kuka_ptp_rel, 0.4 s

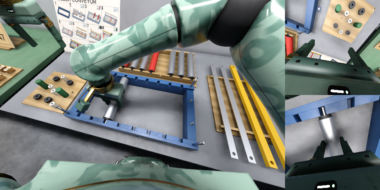R joints 124 -14 -107 91 132 -82 133, 387 134 43, 1 0 -100, 18 98 0, 47. L joints 133 57 -104 83 148 -127 69, 557 397 196, 0 0 -100, 1 100 0, 110. Torso joints 191. Base. Head 3 57. Camera 204 4 401, 54 3 -84, 5 -100 0

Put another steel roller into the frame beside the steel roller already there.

R: PTP_REL {A1 0.71, A2 0.17, A3 0.55, A4 0.10, A5 0.86, A6 -0.44, A7 0.03}
R: GRIP(43.3)
L: PTP_REL {A1 0.04, A2 0.06, A3 0.00, A4 0.06, A5 0.02, A6 -0.02, A7 0.02}
